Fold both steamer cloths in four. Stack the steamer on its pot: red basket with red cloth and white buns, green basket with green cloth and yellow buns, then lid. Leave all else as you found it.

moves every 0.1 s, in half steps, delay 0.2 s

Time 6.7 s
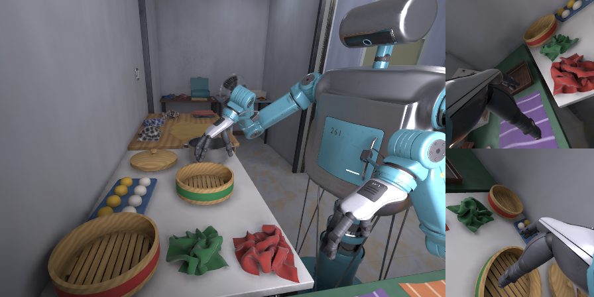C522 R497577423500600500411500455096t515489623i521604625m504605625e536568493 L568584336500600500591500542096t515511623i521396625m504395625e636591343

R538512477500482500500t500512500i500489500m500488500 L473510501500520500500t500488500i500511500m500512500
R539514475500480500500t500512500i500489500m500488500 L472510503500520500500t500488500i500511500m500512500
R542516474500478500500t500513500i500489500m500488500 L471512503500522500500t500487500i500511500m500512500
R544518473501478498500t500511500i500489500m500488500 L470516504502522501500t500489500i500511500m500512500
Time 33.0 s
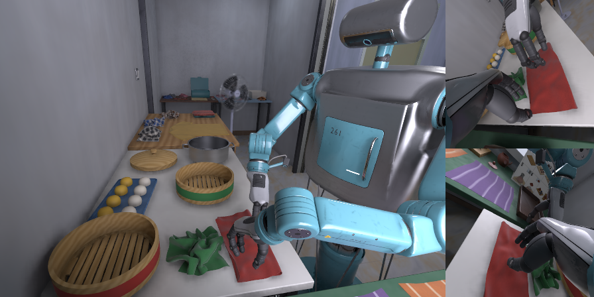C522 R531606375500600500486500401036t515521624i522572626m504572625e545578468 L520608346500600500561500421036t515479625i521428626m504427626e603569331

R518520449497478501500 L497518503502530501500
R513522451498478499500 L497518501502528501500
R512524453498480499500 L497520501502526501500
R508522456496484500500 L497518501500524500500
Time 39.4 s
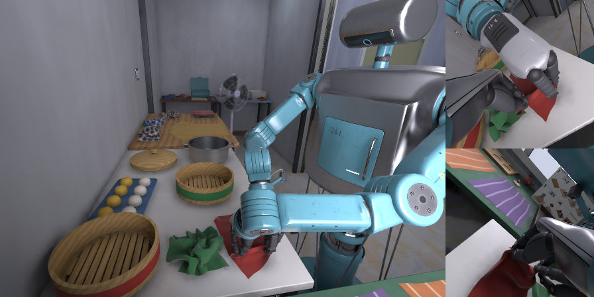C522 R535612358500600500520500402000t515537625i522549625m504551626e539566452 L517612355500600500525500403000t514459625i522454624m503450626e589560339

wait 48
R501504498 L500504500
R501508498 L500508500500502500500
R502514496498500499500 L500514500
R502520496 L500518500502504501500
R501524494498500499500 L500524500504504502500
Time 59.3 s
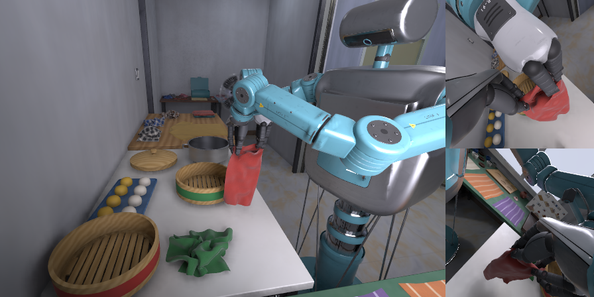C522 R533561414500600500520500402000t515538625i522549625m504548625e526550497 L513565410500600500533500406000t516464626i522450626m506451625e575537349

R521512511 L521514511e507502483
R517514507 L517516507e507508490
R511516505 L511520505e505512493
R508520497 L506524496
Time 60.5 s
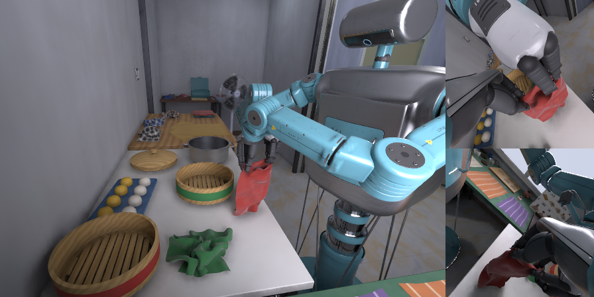C522 R542573410500600501520501402000t515538625i522549625m504548625e530558496 L522578406500600500533500406000t516464626i522450626m506451625e581546339

R512534468 L507534468
R509534469 L508534466500502500500
R507532468 L507534468
R507532468 L507532468
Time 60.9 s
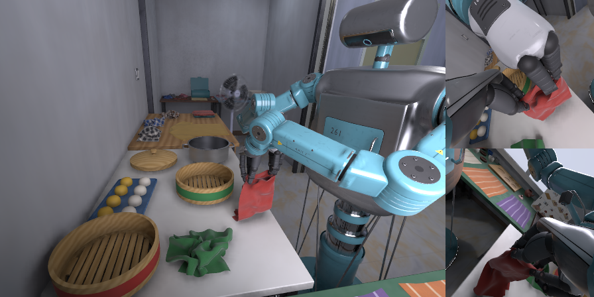C522 R544580403500600501520501402000t515538625i522549625m504548625e531562491 L524586399500600500533500406000t516464626i522450626m506451625e586550334

R507530468 L505530467
R506528470 L505530469500502500500
R506528472 L504528471
R503526473 L503526473
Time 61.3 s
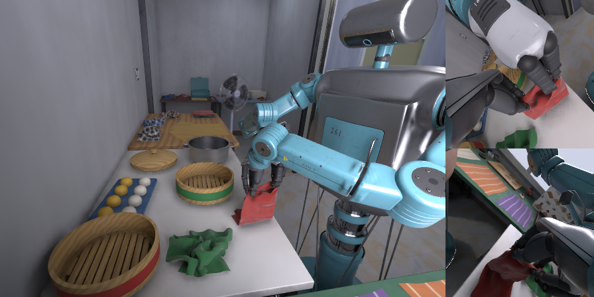C522 R545587397500600501520501402000t515538625i522549625m504548625e533565486 L525592393500600500533500405000t516464626i522450626m506451625e590553331

R505524474 L503524473
R504522476 L502522475500502500500
R503520477 L503522477
R502518481 L502520479
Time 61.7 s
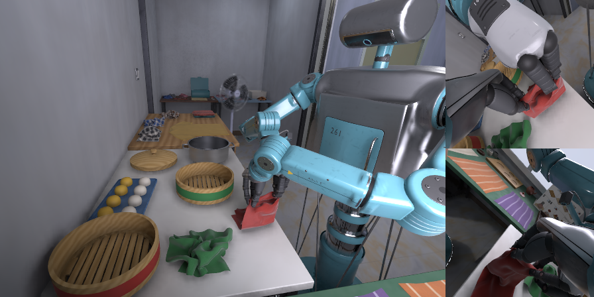C522 R546593391500600501520501402000t515538625i522549625m504548625e534568481 L526598387500600500532500405000t516464626i522450626m506451625e593556329

R502518481 L502518479
R502518481 L500516480500502500500
R502514481 L501514483
R500508489 L500510489
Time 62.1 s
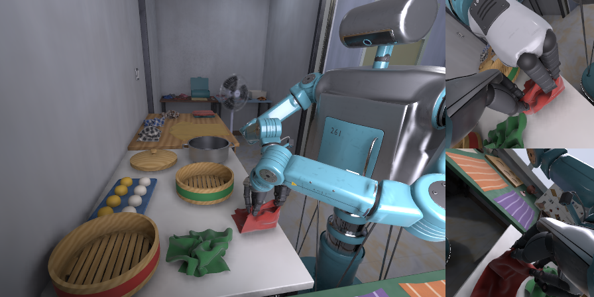C522 R546597386500600501520501402000t515538625i522549625m504548625e535569477 L527602382500600500531500405000t516464626i522450626m506451625e595557327

hold
hold
R502500501
L500500500
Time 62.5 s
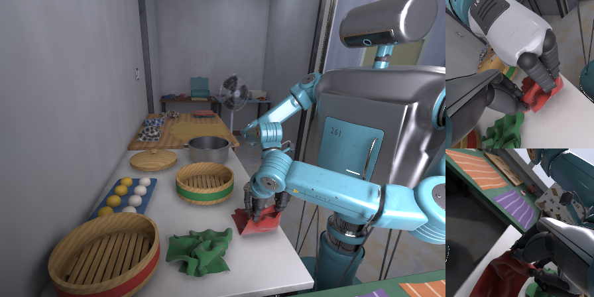C522 R547599384500600501520500402000t515538625i522549625m504548625e536570475 L527604380500600500530500405000t516464626i522450626m506451625e596558327

R501500503 L499500502
R499502508 L498502504
R497502512 L499502508
R496504514 L498504510
R497506518 L497504512
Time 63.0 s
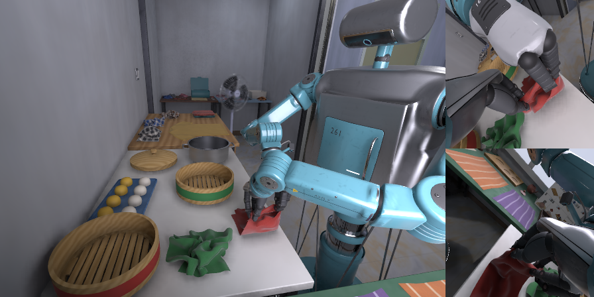C522 R546599385500600500520500402000t515538625i522549625m504548625e536570476 L527604381500600500530500405000t516464626i522450626m506451625e595558327

R496506520 L496506514
R494508524 L495506515
R493510527 L495508517
R492514529 L494510519
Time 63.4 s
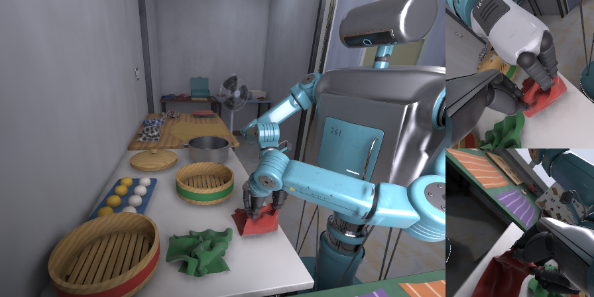C522 R545600389500600500520500402000t515538625i522549625m504548625e536570480 L526605383500600500530500405000t516464626i522450626m506451625e595558329

R493516532 L495514522
R492520534 L494514524
R492522534 L492516523
R494524534 L492518523
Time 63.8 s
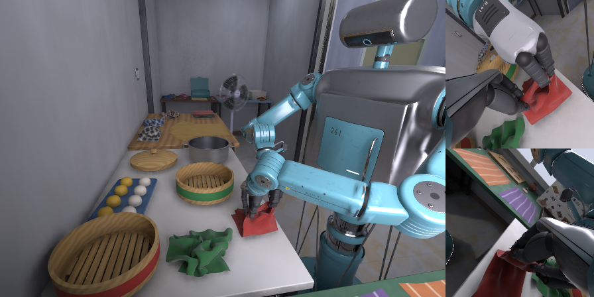C522 R544603395500600500520500402000t515538625i522549625m504548625e537571486 L525607388500600500530500405000t516464626i522450626m506452625e593559332

R494526534500500500500 L492520523
R493528532 L493522521500498500500
R494530528 L494524519
R495530526 L493524517
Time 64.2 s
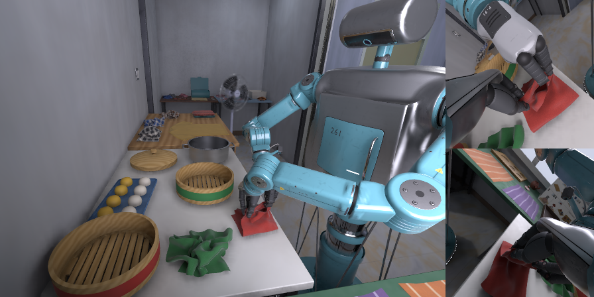C522 R542608401500600500520500402000t515538625i522549625m504549625e539571494 L524611393500600500530500405000t516464626i522450626m506452625e591561336

R496530524 L494522515500498500500
R496528520 L495520511
R497526518 L496518509499498502500
R498522514 L494516508499498502500
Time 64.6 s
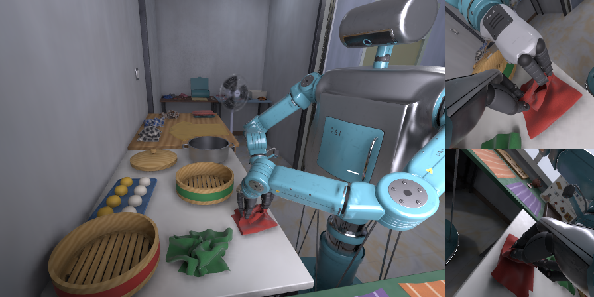C522 R541614406500600500520500402000t515538625i522549625m504549625e541571500 L523616397501600501532500405000t516464626i522450626m506452625e590563340

R499520513 L495514507
R500516511 L497512503500498500500
R500514509 L497510501
R501512507 L497506501
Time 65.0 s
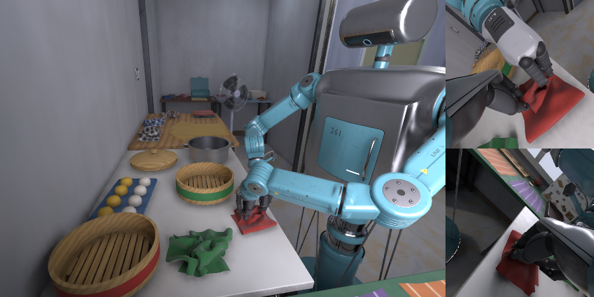C522 R540618409500600500520500402000t515538625i522549625m504549625e542571502 L522619399500600500533500405000t516464626i522450626m506452625e590564342

hold
hold
hold
hold
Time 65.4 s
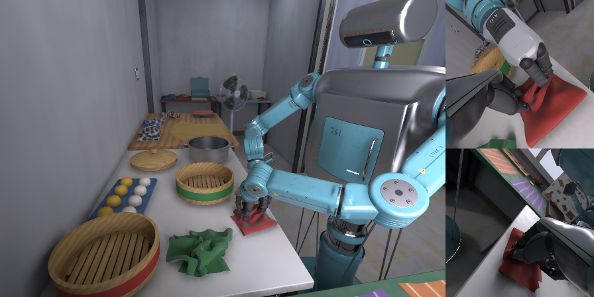C522 R540619409500600500520500402000t515538625i522549625m504549625e543571503 L522620400500600500533500406000t516464626i522450626m506452625e590564343

Rt503527488i497484492m500494496 Lt502472488i497517492m499506496
Rt502509495i499501499m500506499 Lt501489495i499499499m499494499
Rt501489499i500519502m500518501 Lt499509499i499486501m498483501
Rt501481500i499522500m500521501 Lt499517500i499479500m499480501
Rt501478501i499521499m500518500 Lt499521500i499479499m499484500
Rt500488501i499511499m500510500 Lt500512500i500488499m500489500
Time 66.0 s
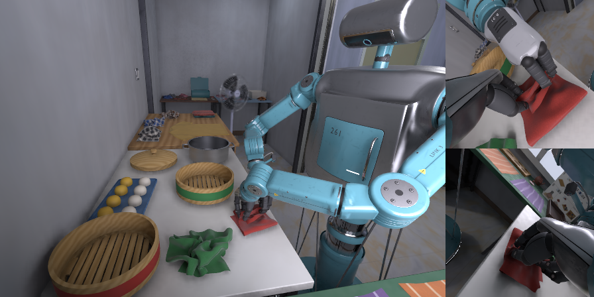C522 R540619410500600500520500402007t515537623i522559626m504560625e543571503 L522620399500600500533500406008t516464624i521442626m504441625e590564343

Ri500504500m500504500 Lt500504500
Li501500500
Li500501500
hold
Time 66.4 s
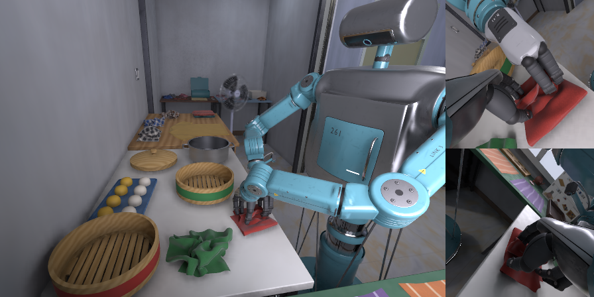C522 R540619410500600500520500402039t516520625i521574626m504574625e543571503 L522620399500600500533500406039t515480625i521426625m504427625e590564343

hold
R500498500
L499498502
R498498499
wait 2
R500498500 L499498502
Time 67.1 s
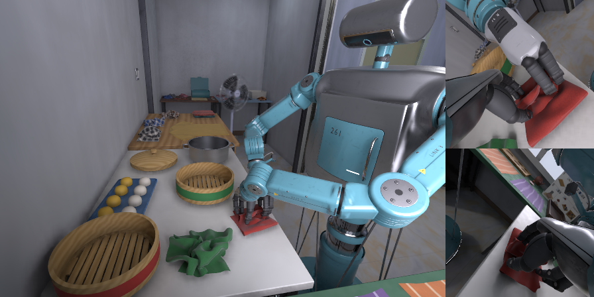C522 R540619410500600500520500402039t516520625i521574626m504574625e543571503 L522620399500600500533500406038t515480625i521427625m504427625e590564343

hold
hold
hold
hold
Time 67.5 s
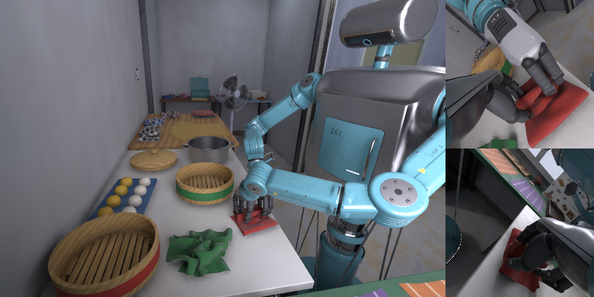C522 R540619410500600500520500402039t516520625i521574626m504574625e543571503 L522619400500600500533500406038t515480625i521427625m504427625e590564343

hold
R499488502 L500488500
R497478501 L499478502
R497472501 L496468500
R497470501 L494468498
R495466502 L493464495500498500500
R493466506500502500500 L493464491500496500500
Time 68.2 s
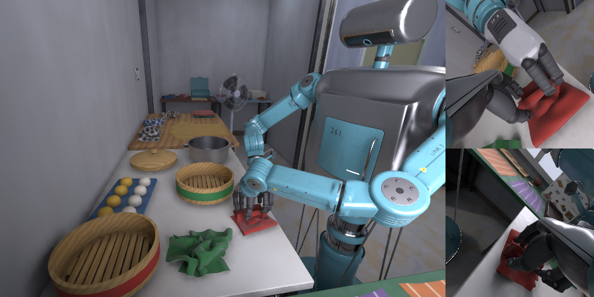C522 R540615410500600500520500402039t516520625i521574626m504574625e542570504 L522616400500600500533500406038t515480625i521427625m504427625e589563342

R491466507500506500500 L493464482500492500500
R488468508500508500500 L491468474500488500500
R488472508500508500500 L492472468500484500500
R488476508500510500500 L492476468500484500500
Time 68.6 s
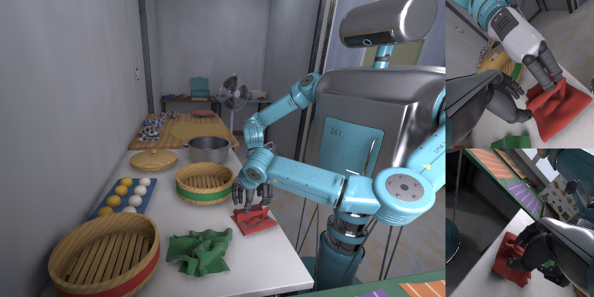C522 R538608411500600500518500402039t516520625i521574626m504574625e540568504 L520608398500600500536500407038t515480625i521427625m504427625e588560340

R490480509500510500500 L492482468500484500500
R491484507500508500500 L494486473500486500500
R494492504 L496492483
hold
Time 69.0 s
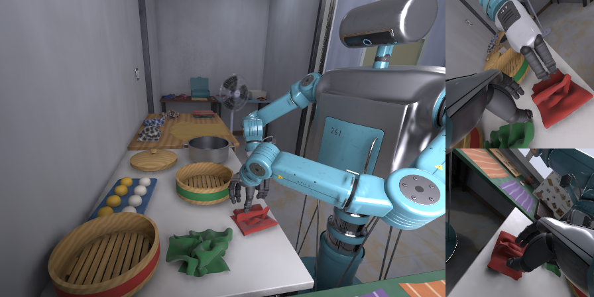C522 R536603412500600500511500401039t516520625i521574626m504574625e539565506 L518603391500600500546500411038t515480625i521427625m504427625e590558335

hold
hold
R498496504500502500500 L512504492506502502500t500493500i500506500m500506500
R497490507500504500500 L522510484513504506500t500488500i500511500m500512500
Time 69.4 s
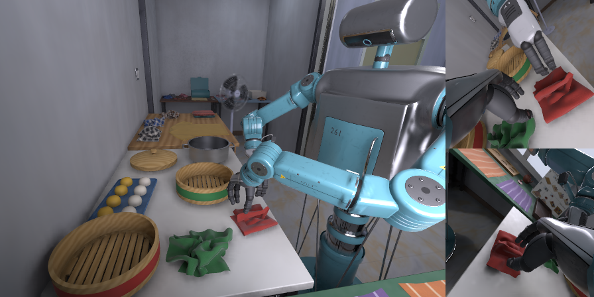C522 R535602413500600500510500400039t516520625i521574626m504574625e539565507 L518602389500600500549500413038t515480625i521427625m504427625e591558334

R496486509500506500500 L531514479516504509500t500487500i500512500m500513500
R494484513500508500500 L531518479518504510500t500491500i500509500
R492482518500510500500 L531522483518504508500t500492498i500505499m500503499
R491480520500512500500 L529528489518504508500t500498500i500502500m500503500
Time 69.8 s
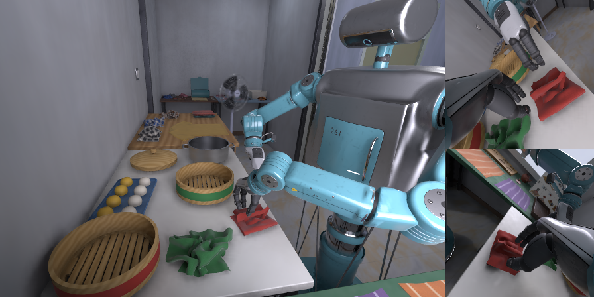C522 R534600414500600500507500400039t516520625i521574626m504574625e539564508 L522604386495600508547510412016t515469625i521438626m504438626e596561330

R489478521500512500500 L527530494514504508500t500497499i500503499m500502499
R488478523500514500500 L524534500510502507500t501489496i499508497m500505498
R487480525500514500500 L517534507507500503500t500499500i500501500m500501500
R485480524500514500500 L511534514t501493498i500503499m500502499
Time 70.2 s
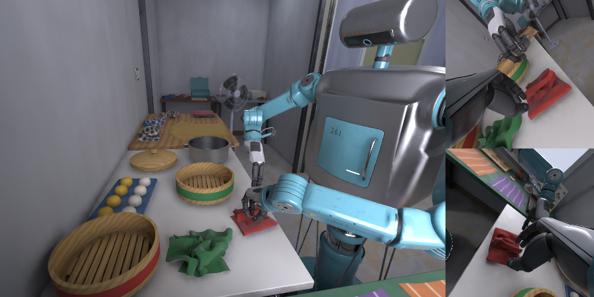C522 R532596419500600500498500400039t516520625i521574626m504574625e539561512 L528610385490597520544523413007t515464624i521442625m504442625e606568326

R486482522501514498500 L505532518502500501500t501489496i500506498m500504499e503510508
R488484519500514500500 L504528517t500503501i500498501m500499501
R493490512500508500500 L500516511t500499500i500501500m500501500
L500506504t499507502i500498501m500497501
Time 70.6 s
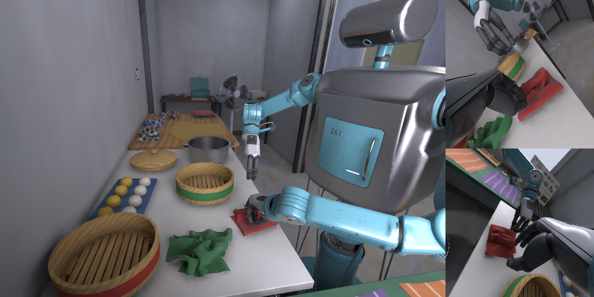C522 R530592423500600500488500401039t516520625i521574626m504574625e540558517 L530616387488597523543525414000t516456622i521446624m504446624e609572327

Lt499505502
hold
Lt500502501
L498504504
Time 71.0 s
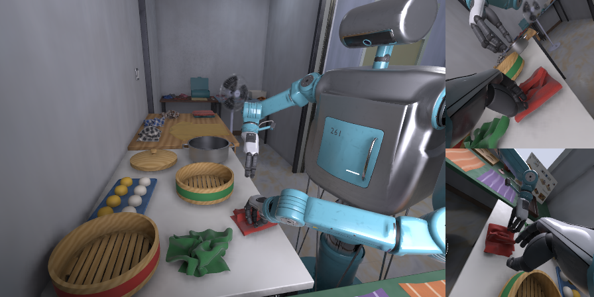C522 R529591425500600500485500401039t516520625i521574626m504574625e540557519 L530618388488597523543526414004t515462624i521444625m504443625e609572328

L496510509
L494512515
L492512514
L491510516
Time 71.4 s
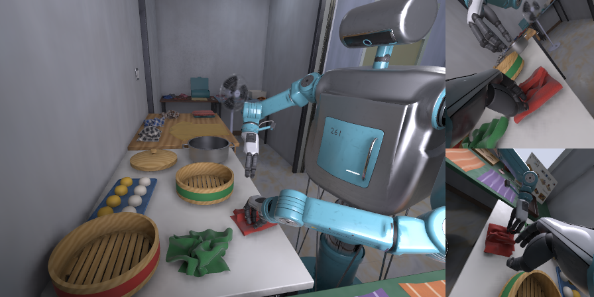C522 R529591425500600500485500401039t516520625i521574626m504574625e540557518 L530619390488597523543526414005t515463625i521444625m504443625e609573329

L490506518
L489502519
L490500524
L489500526
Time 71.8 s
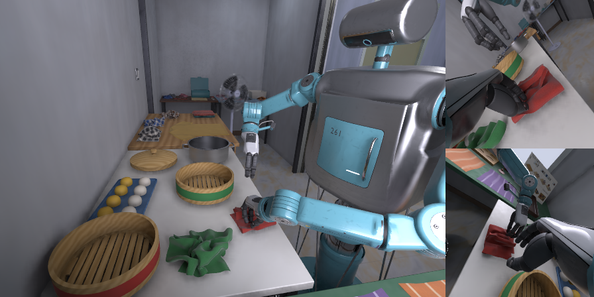C522 R529591425500600500485500401039t516520625i521574626m504574625e540557518 L528621393489597523543525414005t515463625i521444625m504443625e607573332

L486500527
L484500528
L485500530
L484500532
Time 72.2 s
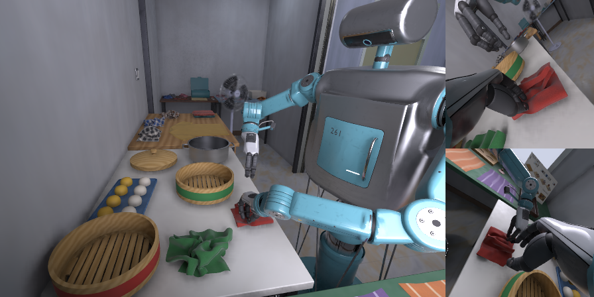C522 R529591425500600500485500401039t516520625i521574626m504574625e540557518 L525621398489597523543525414005t515463625i521444625m504443625e604573336

L484500532
L484500532
L484498532
L484490532
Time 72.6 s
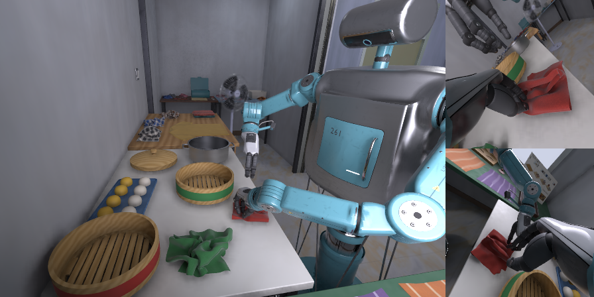C522 R529591425500600500485500401039t516520625i521574626m504574625e540557518 L522621405489597523543525414005t515463625i521444625m504443625e599573341

L484482528498500499500
L488478519496500498500
L492476508496500498500
L496474500496498498500
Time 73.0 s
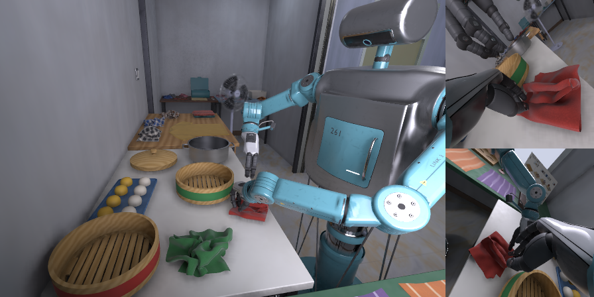C522 R529591425500600500485500401039t516520625i521574626m504574625e540557518 L519618411489597522543525413005t515463625i521444625m504443625e595572346

L495474496496494498500
L495474496494492498500
L493474495494492498500
L495474496497492497500
